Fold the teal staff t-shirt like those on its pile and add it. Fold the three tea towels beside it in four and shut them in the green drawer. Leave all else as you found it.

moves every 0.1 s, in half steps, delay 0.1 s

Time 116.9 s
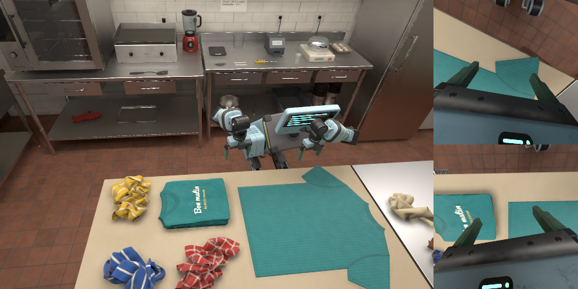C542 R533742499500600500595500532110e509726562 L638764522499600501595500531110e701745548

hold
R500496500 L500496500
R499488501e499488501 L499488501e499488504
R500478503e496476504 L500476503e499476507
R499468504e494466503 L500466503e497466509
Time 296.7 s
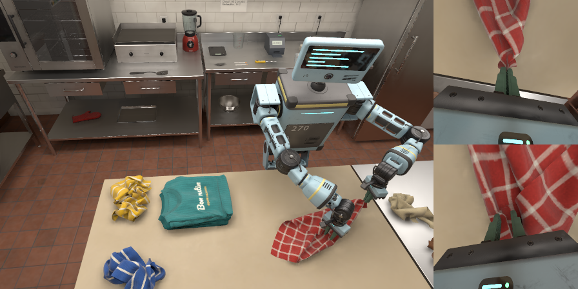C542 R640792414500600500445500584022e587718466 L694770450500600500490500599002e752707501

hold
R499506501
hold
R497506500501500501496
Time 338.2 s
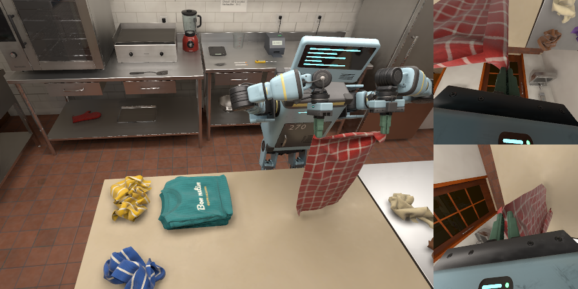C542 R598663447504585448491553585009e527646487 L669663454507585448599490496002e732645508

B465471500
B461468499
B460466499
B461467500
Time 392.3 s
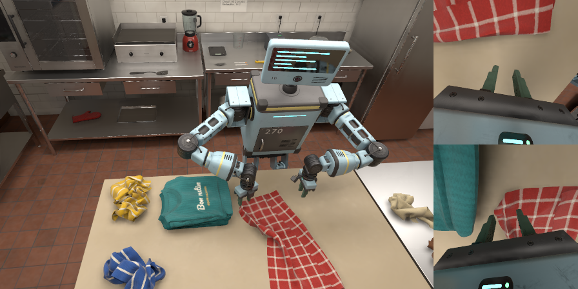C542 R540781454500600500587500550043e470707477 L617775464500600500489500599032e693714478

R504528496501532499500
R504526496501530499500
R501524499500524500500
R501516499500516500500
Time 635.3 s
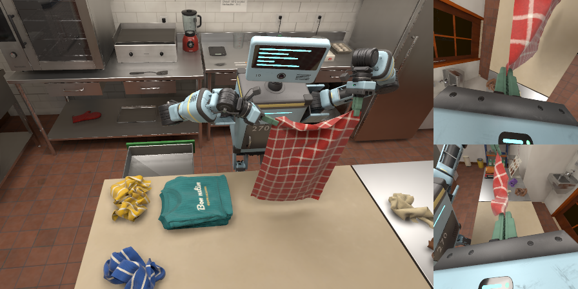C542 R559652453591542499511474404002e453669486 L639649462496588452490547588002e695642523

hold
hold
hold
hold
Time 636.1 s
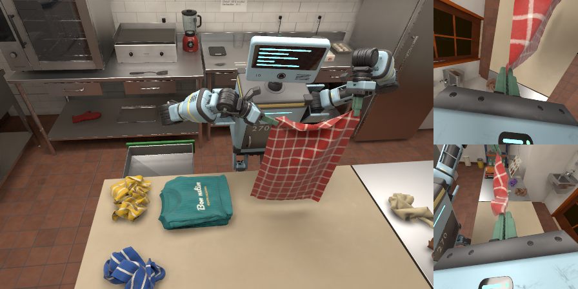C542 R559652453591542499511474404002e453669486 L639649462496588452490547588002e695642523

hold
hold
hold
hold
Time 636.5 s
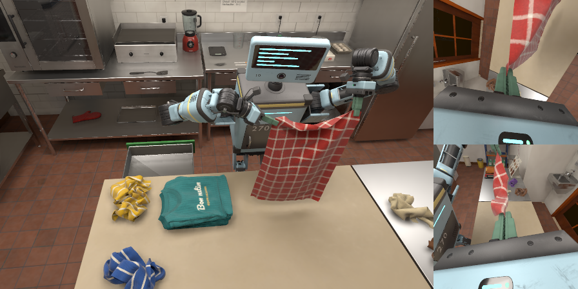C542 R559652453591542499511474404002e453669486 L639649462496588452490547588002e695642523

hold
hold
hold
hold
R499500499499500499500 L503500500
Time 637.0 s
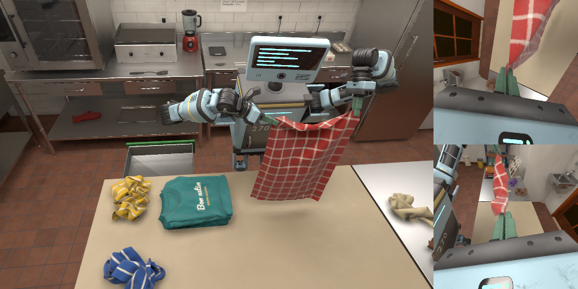C542 R559652453591542499511474404002e453669486 L639649462496588452490547588002e695642523

R496500499494500497500 L506500500
R493500499491500497500 L507500501
R490500499489500497500 L507500501
R489500500486500498500 L510500501
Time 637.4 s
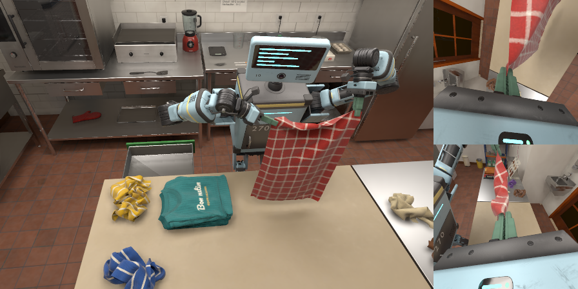C542 R559652453591540497510470405002e452670487 L640649462496588452490547588002e696642523

R487500499486500498500 L511500500
R490500499487500499500 L510500501
R493500499490500499500 L507500501
R496500499 L504500501
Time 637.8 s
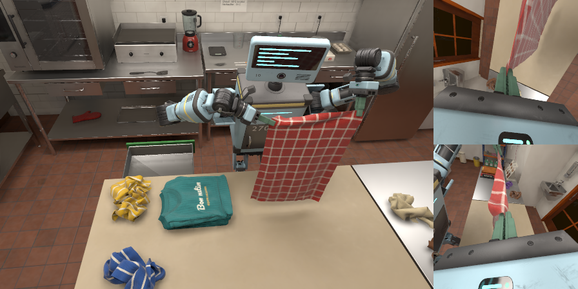C542 R556653453592539493510460409002e450671489 L642649462496588452490547588002e697643524

L503500500
hold
hold
hold
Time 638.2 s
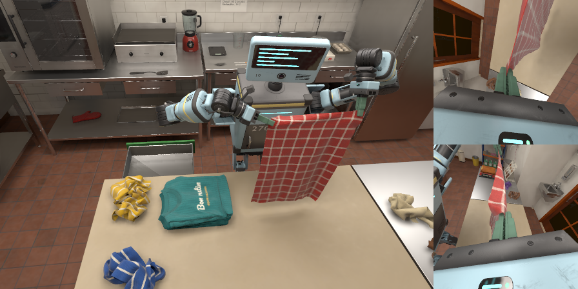C542 R556653453592538492510458410002e449672489 L643649462496588452491547588002e697644524

hold
hold
hold
hold
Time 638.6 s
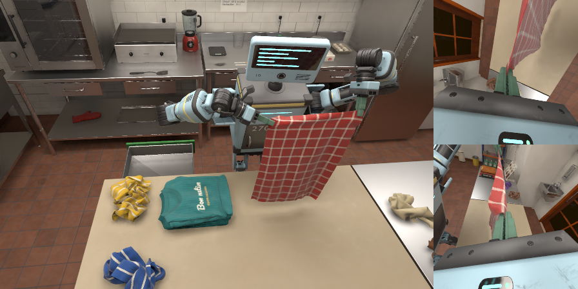C542 R556653453592538492510458410002e449672489 L643649462496588452490547588002e697644524

hold
hold
hold
hold
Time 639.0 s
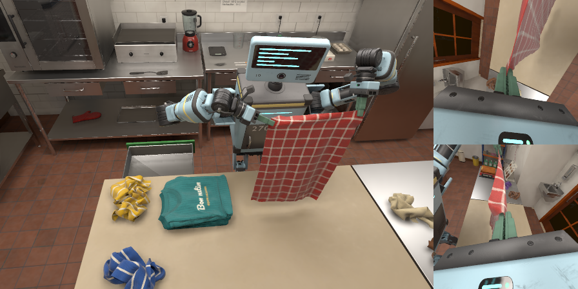C542 R556653453592538492510458410002e449672489 L643649462496588452490547588002e697644524

hold
hold
hold
hold
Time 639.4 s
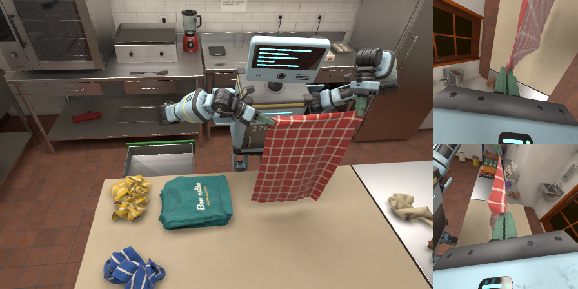C542 R556653453592538492510458410002e449672489 L643649462496588452490547588002e697644524

hold
hold
hold
hold
hold
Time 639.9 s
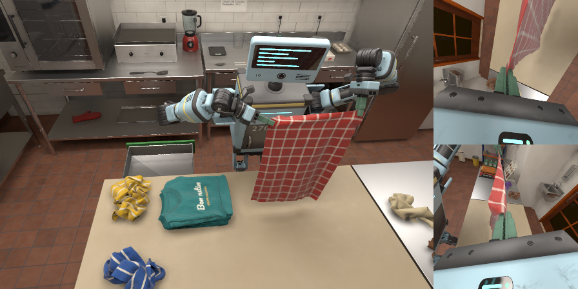C542 R556653453592538492510458410002e449672489 L643649462496588452490547588002e697644524

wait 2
B499500500
B493500500
R499500501 B483500500
R499498507497500500500 L499498507500500500500 B473500500
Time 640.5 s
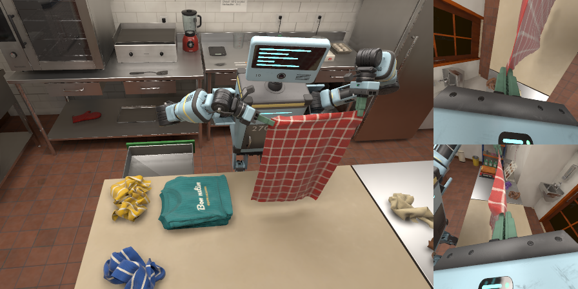C542 R556653453592538493510459410002e449672490 L643649462496588453490547588002e697644525

B463500500
B454500499
B447500499
B442500500
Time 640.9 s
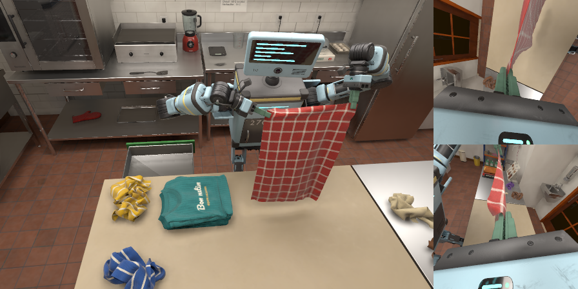C542 R554653469592538492510458410002e447672506 L641649478496588453491547588002e695644540

B438500500
B435501499
B434501499
B435500500
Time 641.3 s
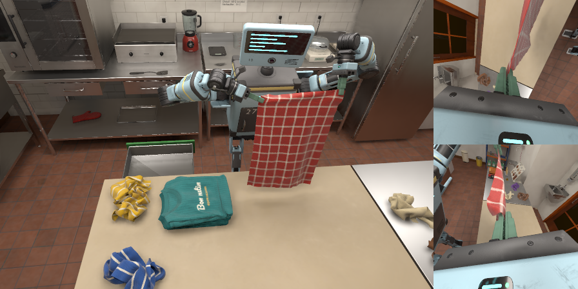C542 R551653496592538492510458410002e444672533 L638649505496588453491547588002e692644567

B437500500
B440500499
R499500499 B447500499
B454500500
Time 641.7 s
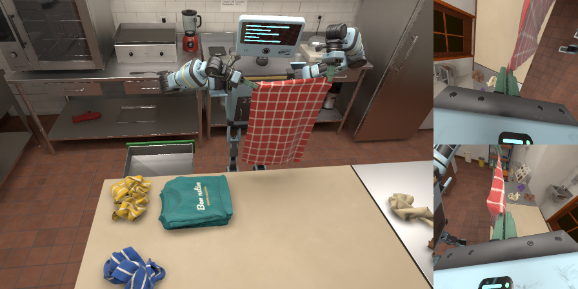C542 R548653525592538492509457410002e441672561 L634649534496588453491547588002e689644595

B462500500
B471500500
B481500500
B491500500
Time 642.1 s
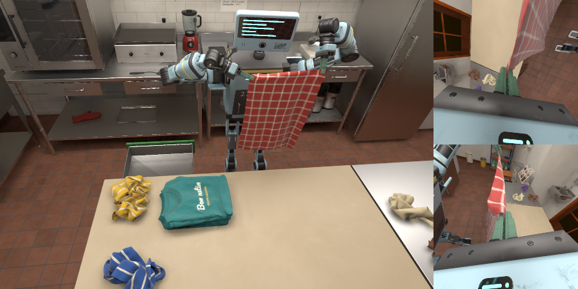C542 R546652542592538492509457410002e439672579 L633649551496588452491547588002e688644613

hold
hold
hold
hold
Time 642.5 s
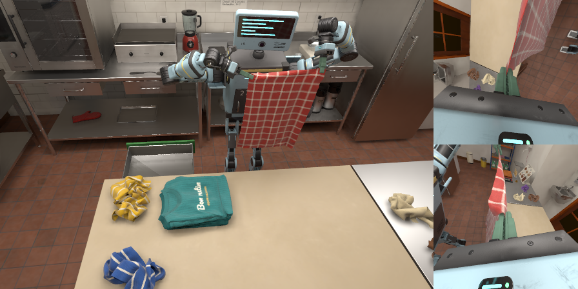C542 R546653544592538492509458410002e439672581 L632649553496588453491547588002e687644615

hold
hold
L501500499
hold
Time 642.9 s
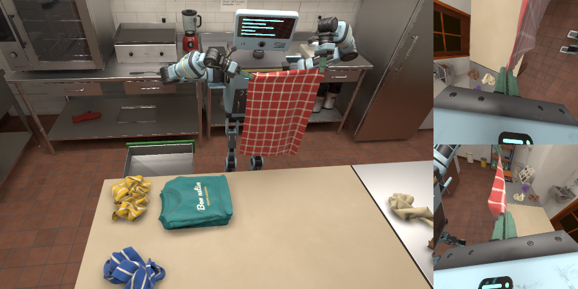C542 R545652544592538492509457410002e439672581 L632649553496588453491547588002e687644615

hold
hold
hold
R500512500 L500514500
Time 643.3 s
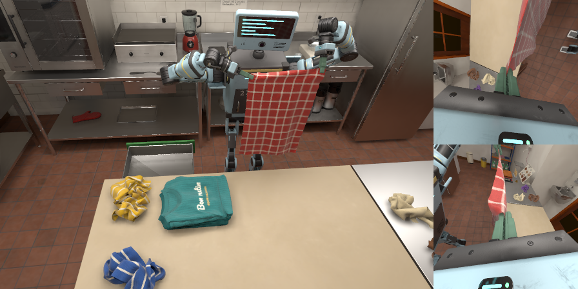C542 R545652544592538492509457410002e439672581 L633649553496588453491547588002e687644615

R500528500501500501500 L500528500503500500500
R500542500 L500542500506500500500
R500552500503502503500 L500552500
R500558500 L499558501504500498500
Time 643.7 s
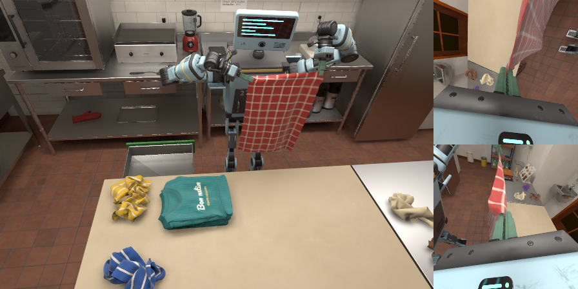C542 R546658544592539492510458410002e438674582 L632654553496589455491545589002e689646614

R501558501502500504500 L500558503506498500500
R499558501502500504500 L500556500506498500500e514518502
R500558503503502503500 L500558500506500500500e511516503
R501558501503502503500 L499558501506500500500
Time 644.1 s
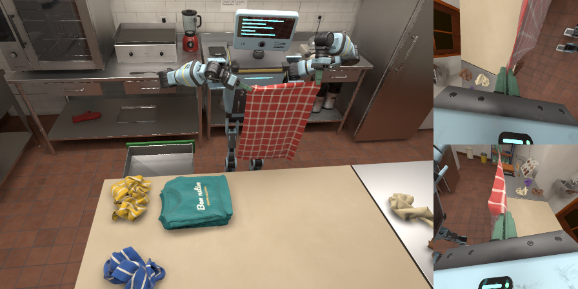C542 R546671544591541492510460409002e435679583 L632667553497591458490542590002e692651614

R500556500503500503500 L500556503506500500500
R500544500503500503500 L501544501504500501500
R500532500 L500532500
R499518501 L500516500
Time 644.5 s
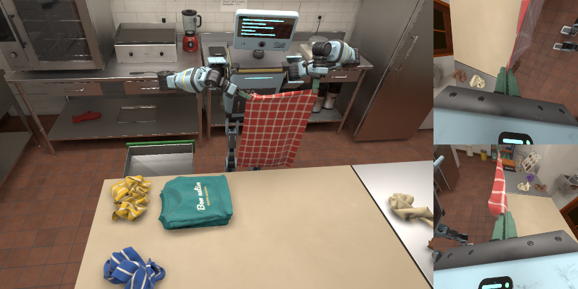C542 R546683544590543492510462408002e434683585 L632679554497592461490538592002e695655614

hold
R500500500
L500500500501500499500
hold
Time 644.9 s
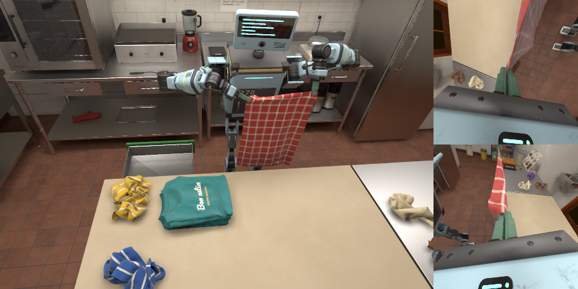C542 R546685545590543492510463408002e433684585 L632681554497592462490538592002e695656614

hold
hold
B502500500
B511500500
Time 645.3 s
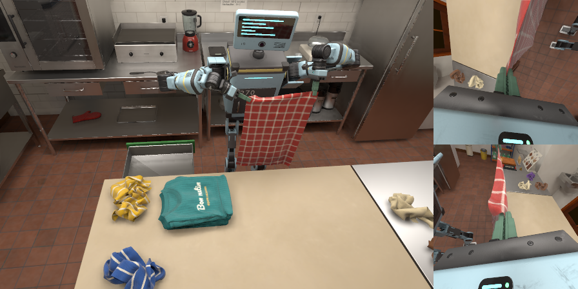C542 R546685545590543492510463408002e434684585 L632681554497593462490537592002e695656613

B523500500
B535500500
B546499500
B554499501
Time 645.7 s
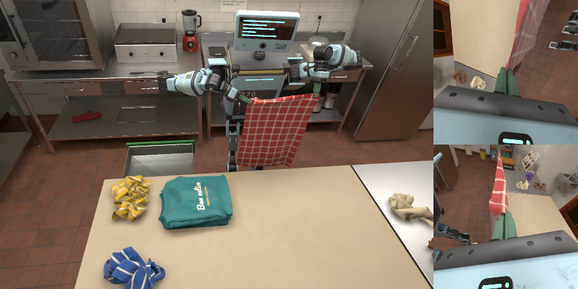C542 R547685536590543492510462408002e434684576 L633681546497592462490538592002e696656605

B559500501
B562500501
B562500500
B560499500
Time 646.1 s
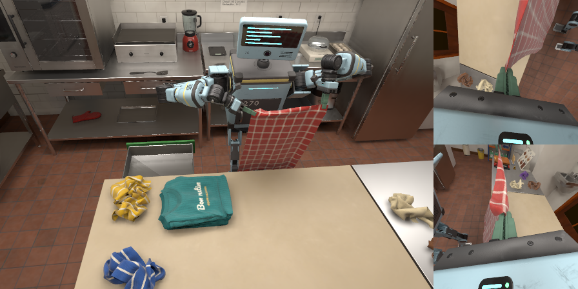C542 R550685510590543492510463408002e437684550 L636681520497592462490537592002e699656579

B555499500
B547500501
B537500501
B526500500
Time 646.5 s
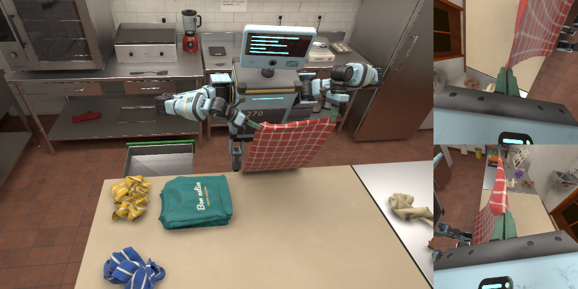C542 R552685485590543493510463408002e440684525 L638682494497593463490537592002e701656555

B513500500
hold
hold
hold
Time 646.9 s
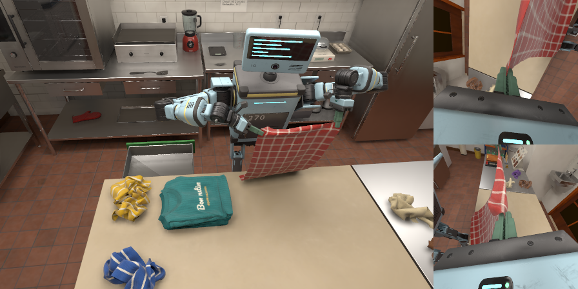C542 R553685477590543493511463408002e441684518 L639682487497593463490537592002e702656548

hold
hold
hold
hold
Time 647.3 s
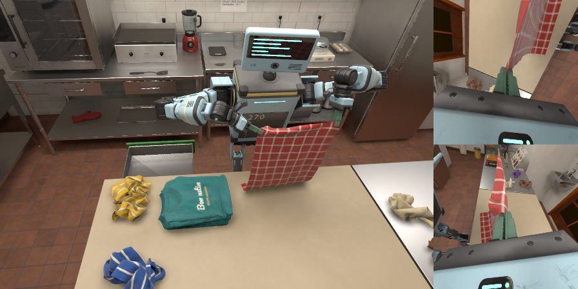C542 R553685478590543493510463408002e440684518 L639681488497593462490537592002e702656548

hold
hold
hold
R501506487 L501508487
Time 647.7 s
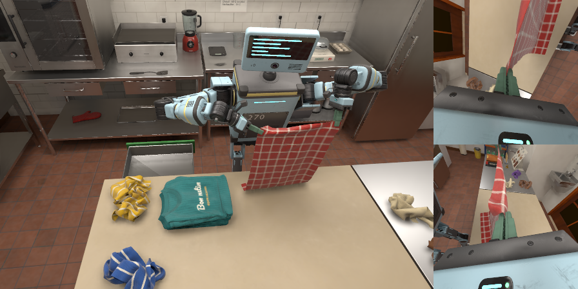C542 R553685478590543493510463408002e440684518 L639681488497593462490537592002e702656548

R504514473 L504514473
R506524459 L505522457
R506530448 L506528448
R506534445 L507534443
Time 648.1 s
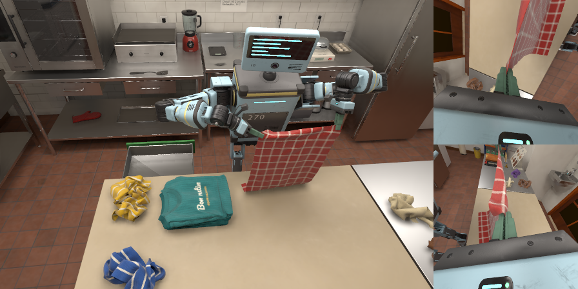C542 R554688473590543493511463408002e442685515 L640684483497593462490537592002e701657545

R507534446 L507536446
R506536448 L506536448
R507538449 L506538448e494512478
R506542450500502500500 L506540450e492508479
